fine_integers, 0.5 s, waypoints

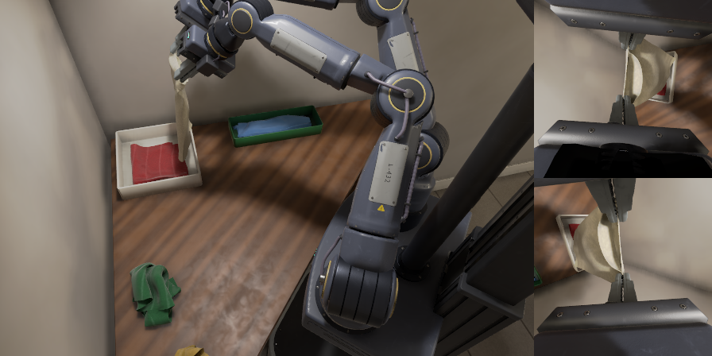R 661 -75 365, 52 42 -74, 53 52 67, 2. L 589 -1 365, 67 23 -71, -53 -52 -67, 2. Base. Camera 95 521 889, 28 -55 -78, -87 -50 4
66089,-7534,36512,10490,24384,9070,220,58947,-76,36528,-22369,10937,-7311,174,0,0,0

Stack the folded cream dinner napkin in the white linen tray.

67749,-6907,34289,10600,24327,9052,352,59672,-362,35109,-22371,10927,-7315,334,-14,0,0
